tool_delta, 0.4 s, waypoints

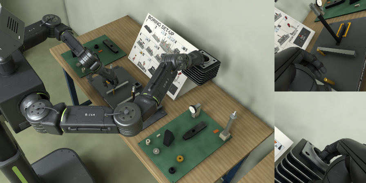R 260 850 887, 35 90 27, 71 -44 55, 34, tips 12 15 104, 19 62 105, 6 61 106, -8 36 47, -18 35 43. L -136 1068 949, -2 100 -3, -100 -2 -5, 21, tips 12 -22 105, 20 -56 105, 5 -56 106, -8 -34 55, -18 -33 50. Base. Camera 1162, 0 76 65, 100 0 0

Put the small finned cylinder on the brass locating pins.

R500502496498500500485t505536486i499485496m499483492r500499500l500500500 L500500500500500500501t500501500i500500500m500500500r500500500l500500500 B421564500
